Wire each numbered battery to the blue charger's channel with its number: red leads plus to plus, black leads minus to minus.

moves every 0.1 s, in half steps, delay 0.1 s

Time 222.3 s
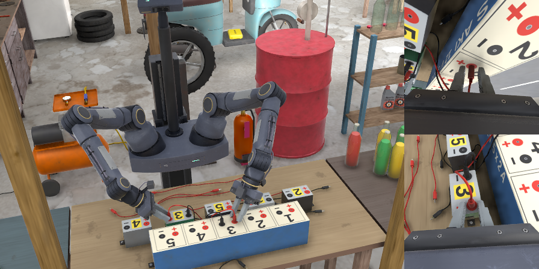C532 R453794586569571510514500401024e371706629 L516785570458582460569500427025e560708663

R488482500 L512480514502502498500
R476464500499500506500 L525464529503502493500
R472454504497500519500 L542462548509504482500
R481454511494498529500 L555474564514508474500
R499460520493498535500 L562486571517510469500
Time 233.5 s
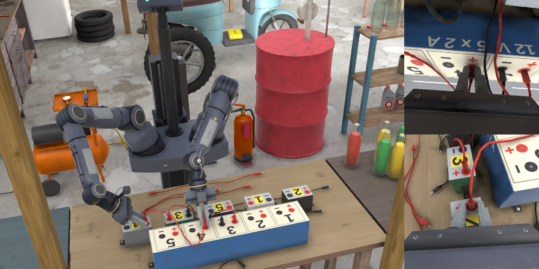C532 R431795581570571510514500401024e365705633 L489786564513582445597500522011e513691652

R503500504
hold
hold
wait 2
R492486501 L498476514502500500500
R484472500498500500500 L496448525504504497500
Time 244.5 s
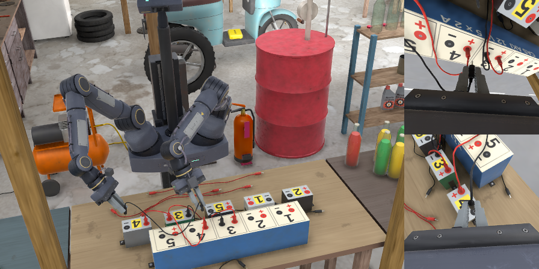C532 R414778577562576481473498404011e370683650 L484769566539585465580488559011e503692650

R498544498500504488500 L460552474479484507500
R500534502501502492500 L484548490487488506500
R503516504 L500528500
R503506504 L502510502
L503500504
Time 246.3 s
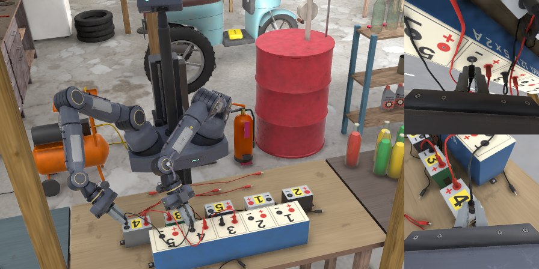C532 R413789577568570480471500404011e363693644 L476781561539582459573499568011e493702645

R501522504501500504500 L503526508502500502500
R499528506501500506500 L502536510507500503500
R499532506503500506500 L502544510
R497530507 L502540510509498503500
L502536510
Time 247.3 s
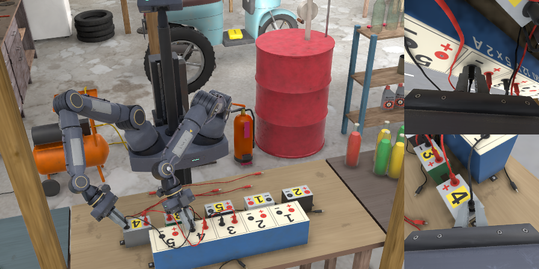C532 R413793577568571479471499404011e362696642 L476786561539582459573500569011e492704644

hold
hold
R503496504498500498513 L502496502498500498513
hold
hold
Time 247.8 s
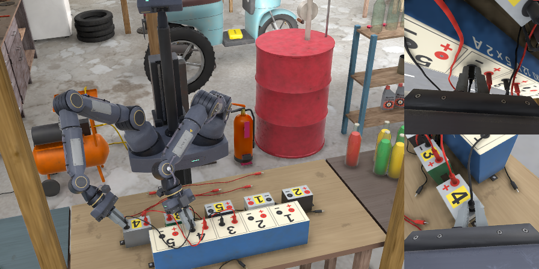C532 R413793577568571479471500404011e362695643 L476786561539582459573500568011e493703644

hold
R500500502
hold
hold
hold
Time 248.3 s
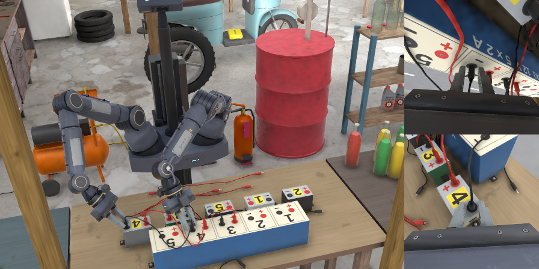C532 R413793577568570479471500404024e362695643 L477785561539582458573500568024e492703645

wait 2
R491486507 L494480513502502500500
R481474511502500502500 L488458524506506499500
R476470514505502509500 L487444534514514498500
R478476516509506517500 L494450541522522497500e526474512
R481482521511508521500 L505460548527526494500e534476513
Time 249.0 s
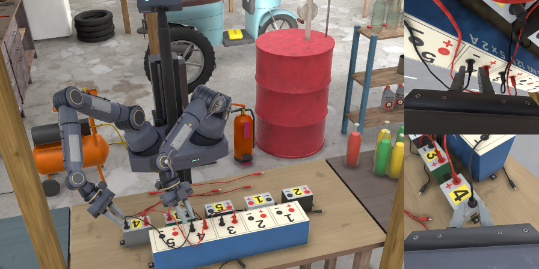C532 R410789578566572480470501405024e363691645 L474778565538584460576496564024e494698647

R482488527514508522500 L515470554527526494500
R483498531516506522500 L517480560527526494500
R485504533514506524504 L518486566527528494495
R489508534514508524500 L519492568527528494500
R489510534514508524500 L518494566527526494500
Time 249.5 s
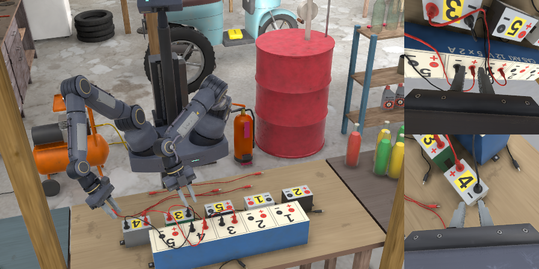C532 R405788585549586486464506407024e371682650 L477771579535590473589478540024e503690652

R489514534516508524500 L521498568529526493500
R489514532516506524500 L520500566527526494500
R489512534514506524500 L521502568527528494500
R489512534514508522500 L519502568527526494500
R489514534514508522500 L521506568529526493500
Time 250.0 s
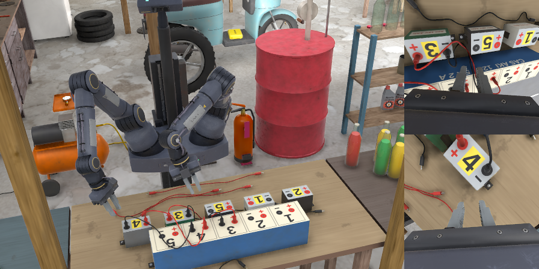C532 R402791593529596495456509411028e380678650 L482771596535593487594466510019e510685657

R489516534516508524500 L520510566527528494500e525498504
R489514532516508524500 L520514564528528496500
R489514534514506524500 L520518564527526494500
R489514534514506524500 L520524564527526494500
R489512534514508524500 L519528560527526494500
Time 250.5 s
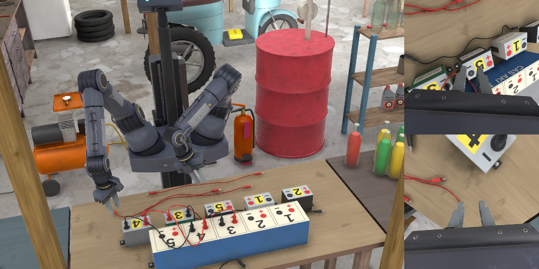C532 R398795601508599507447510416028e389676648 L487774613538592501590463478019e516684659

R489512532514508524500 L519532558529528493500
R489512534514508524500 L517536556529528493500
R487512532516508522500 L516538552527528494500
R489512532516506522500 L516538550527526494500
R489512532514506524500 L516538548525526494500
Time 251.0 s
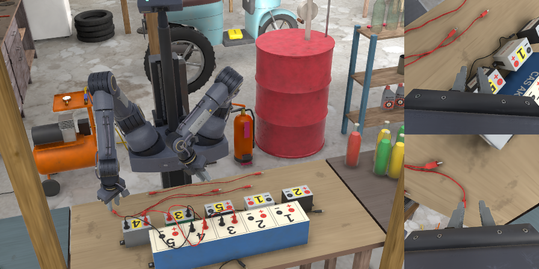C532 R395799610488597520439509421028e399677643 L491783627546588514578468447019e517686656

R489514534514508524500 L518540550527528494500
R491514532514508522500 L518538550527528494500
R491514532514508524500 L516538550527528494500e496534474
R490512530514506524500 L516538548525526494500
R490514530516506522500e548532472 L516542548527526494500
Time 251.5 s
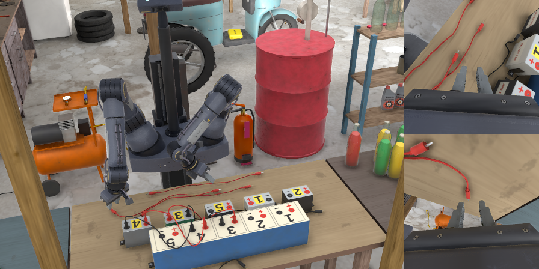C532 R392803618470589533433505426028e409682637 L495794640555580522560480423019e515693651

R490516530514508522500 L517544546527528494500
R492518526513508520500 L514544540526526496500
R495520519510506515500 L511542531522520497500
R498520510505502509500 L507538519514514496500
R499514506 L504524510
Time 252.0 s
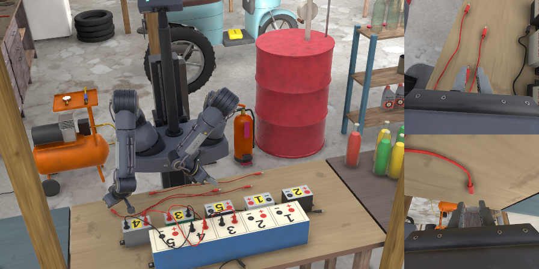C532 R390807624457578546428501431028e420691630 L499805650564572526540497408019e511703644

L501508506502502500500
hold
hold
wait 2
L500500500
hold
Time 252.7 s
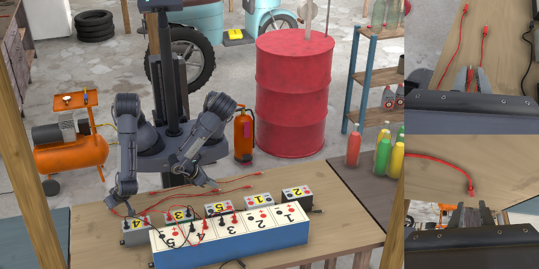C532 R389809624456577546428500431028e421693629 L500808651566570526537500407019e510706642

hold
hold
R502508500 L499516504500504500500
R502516498500496500500 L497534505500506500500
R502520498 L499534504500506500500
R502518498500496500500 L501524504
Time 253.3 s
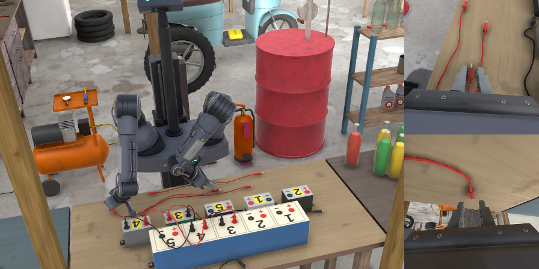C532 R389811624455577546429500430028e422694628 L499812651567570525535500406019e508709641

R502514500500496500500 L497516509
R502512500 L496510513
R500510500 L495504517
R500508502500500500472 L495502517
R500506502
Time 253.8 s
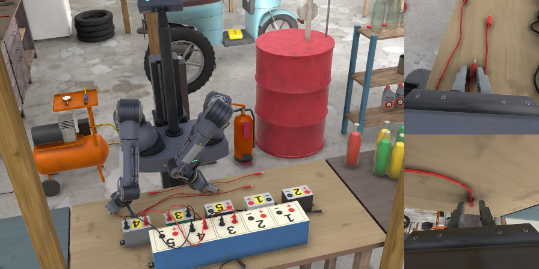C532 R390815623454577545430500428028e423698626 L498816653567570524534500406019e506712639

R500504502 L499502506
R500502502
hold
L502500502500500500481
hold
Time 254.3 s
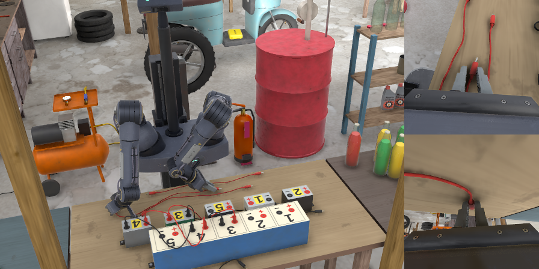C532 R390816623454577545430500428011e423699625 L498816655567570524534500406019e505712639

hold
L500498502
hold
hold
hold
hold
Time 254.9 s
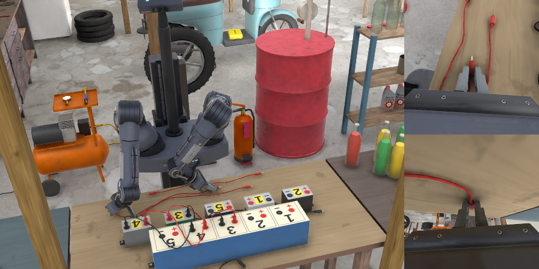C532 R390816623454576545430500428011e423699625 L498816655567570524534500406011e505712639

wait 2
R508476497497498496500 L499480496499500504500e519486505
R515450490495496491500 L498462488495500509500
R527428478491492481500 L503456477493500519500
R536420468488490472500 L505462469490500528500
R541416463485488468500 L510468462489500534500
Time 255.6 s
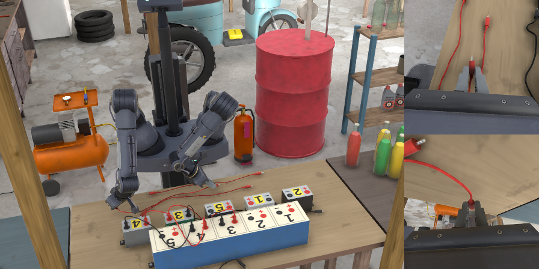C532 R394806620460583539434504425011e419689631 L498809651559578521534500406011e511705642

R543416461485488466500 L512470460487500536500
R545418461485488466500 L514472457487500534500
R546416458484488464500 L513472453487500534500
R546418458485488466500 L513472455489502534500
R546418456485488466500 L515472455487502534500e577486553
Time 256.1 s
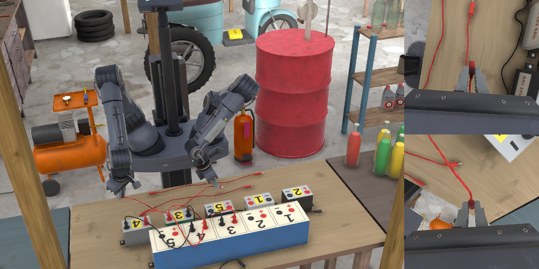C532 R405784609485596523445512417011e404673648 L501802640532594512534501406011e532694655

R552420454485488466500 L515472453487500534500e573492553
R557428449485488466500 L513472453487500536500
R564442442485488466500 L511472456487500536500
R571454436485488466500 L513472455487500534500
R574472432485488466500 L513470455489500534500
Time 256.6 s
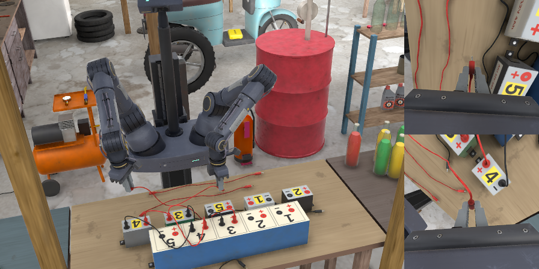C532 R418767596511599511458514411011e395670656 L504795628503600502533501406011e550691669

R578484427482488464500 L513468453487500534500
R578492429482488464500 L513468455487502534500
R578496429482488464500 L513468455487502534500
R580500427485488466500 L513468453487500536500
R578504427485488466500 L513470453489500536500
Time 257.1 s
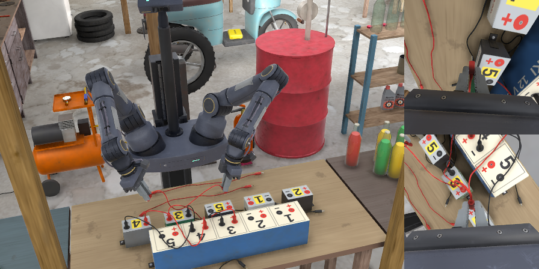C532 R439762577540592500473512405011e395676646 L508787616473596491532500405011e564696679

R576514430482488464500e507554438 L513472453487500536500
R571524434482488464500e502562437 L513476453487500534500
R560546446485488466500 L513490455487500534500
R546564458485490466500 L512508460489502532500
R527568478488492474500 L506524475490500526500
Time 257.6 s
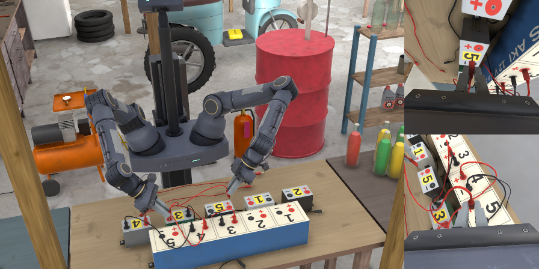C532 R459769558568573495488504401011e396691630 L512782602442579481532500405011e575711683

R509556495491494483500 L501530492493500517500
R501530504 L498520502497500509500
R499512504
R501502504500500500500 L498500502500500500500
R498500502
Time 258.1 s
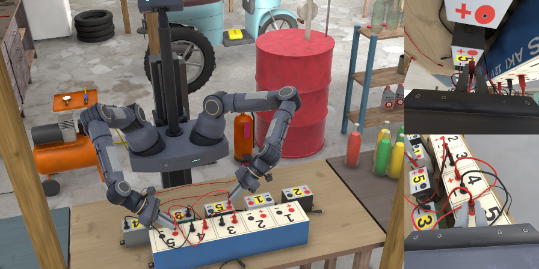C532 R462779557576565493492500400011e391702624 L513787600433571478531500405011e580723683

hold
R498500502
R498504502 L498502502
R498510502 L498506502
R498512502 L496510503
R498514502 L498512502
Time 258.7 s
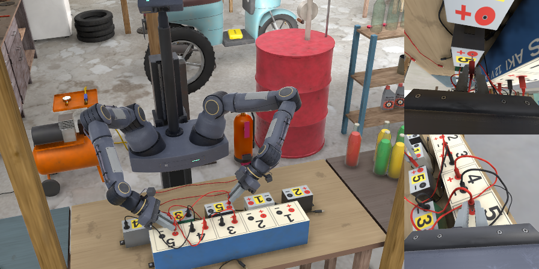C532 R461780557576564494492500400011e391702623 L513788600433571478531500405011e580724683

R496518503500500502500 L500518502500500498500e501516494
R497526505501500504500 L501524504501500496500e501518494
R495536505501500506500 L501528506e498514490
R495540507503500508500 L501530508503502495500e496508488
R493538507 L501528508
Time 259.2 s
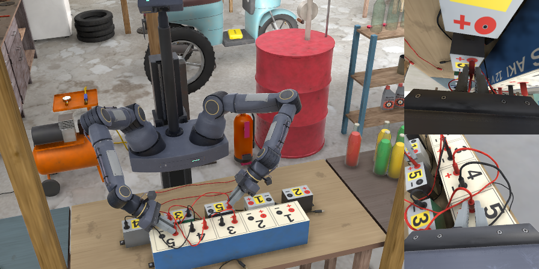C532 R461784557576565493492499400011e391704622 L512791600434572478531499405011e581727682

hold
R495532507503498508500
R495530507
R495526507 L501520506
R497512505503500504500 L501510504504500497500
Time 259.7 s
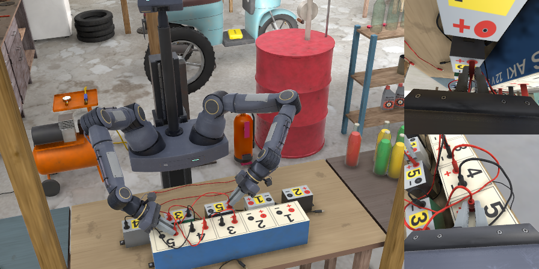C532 R461785557576565493491500400011e391706621 L512792600433571477531499405011e581728682

R498498502500500500500 L500498502502500500500
R500496500 L498496500
R500494502500500500500
hold
hold
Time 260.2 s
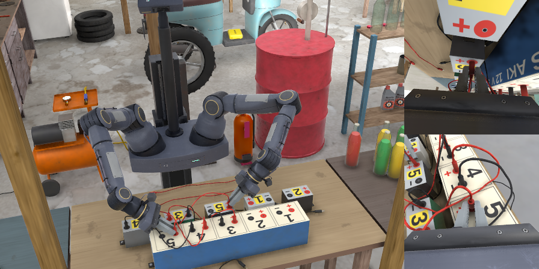C532 R461785557576565494492500400011e391705622 L512792600433572479531500405011e580727682

R500496502500500498513 L498498502498498502513
R500498502
hold
hold
hold
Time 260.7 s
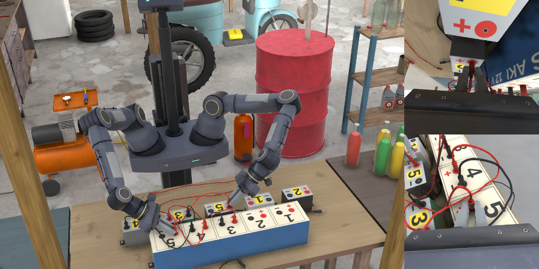C532 R461785557576565494491500400011e391705622 L512792600433571478532500405011e581727682

hold
hold
hold
L500500502
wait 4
R496500503
hold
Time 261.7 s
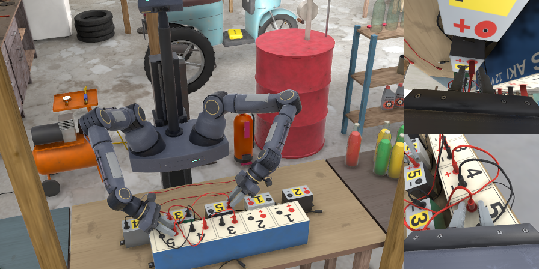C532 R461785557576564494491500400024e390705622 L512792600433571478532500405024e581727682

hold
hold
R483480505499500504500 L517482507500502498500
R465462511499498508500 L542466512499504494500
R457450523497496521500 L577462516500506488500
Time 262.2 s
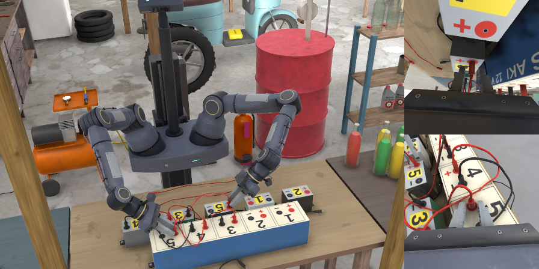C532 R460785557576565494492500400024e390704622 L513791600433571478531500405024e581727683

R461452534497492531500 L600476519502510484500
R467456546498490537500 L612488517503512479500
R469462551498492539500 L616498514503514477500e501494508
R469470559498492541500 L618502514503514477500e501498504
R466480566498490539504 L618502514503514477509e500500498
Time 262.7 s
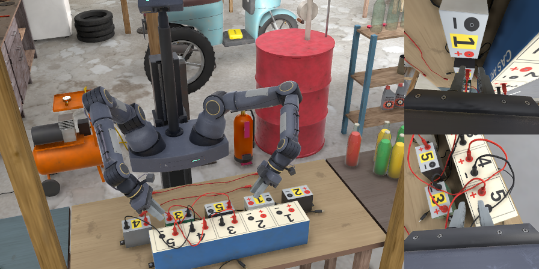C532 R450773566556582496498496400024e394687634 L539786604443581485522497403024e582720689

R464490568498490539500 L616502514503512477500
R464494568498492539500 L613502513503512477500
R464498570498492541500 L620502514503514477500
R462500571498490539500 L617500512503514477500
R462500569498490539500 L617504512503514477500
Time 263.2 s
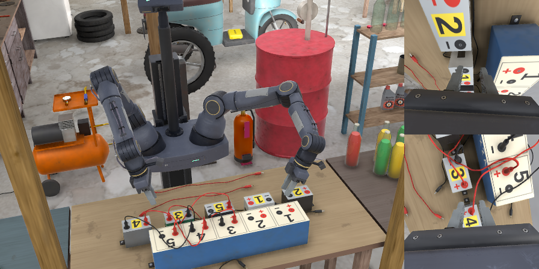C532 R441770583524597497507495400028e400674648 L571787607459591492509496401033e581720688

R462500569498492539500 L613510513503512477500
R462500569498492541500 L607530512502512475500e496530474
R462498569498490541500 L593554510502514475500e498542474
R464498568498490539500 L557582505501514478500
R464498566498492537500e524486535 L523598503501512480500
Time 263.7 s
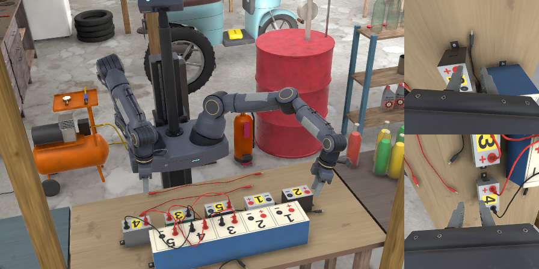C532 R432770599493600495516496401028e404667660 L598791610475597498498498400033e580726682

R467498560498494529500 L504588501502508484500
R475496548499496520500 L498562500500506488500
R482498529500498512500 L496532499
hold
L498500500
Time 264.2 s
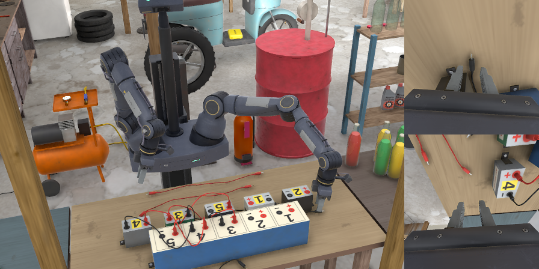C532 R425769614467594492523499403028e407664667 L603812611489599501489500401033e581733681

R498500502
hold
hold
L496496501
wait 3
L496516503
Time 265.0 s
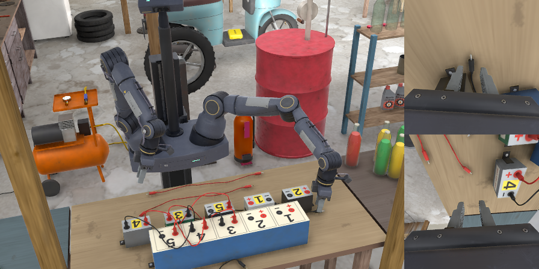C532 R425770614467594492523500403028e407664667 L603812611489599501489500401033e581733681

L496532503500502500467
L496534503
L496520501
L496510501
hold
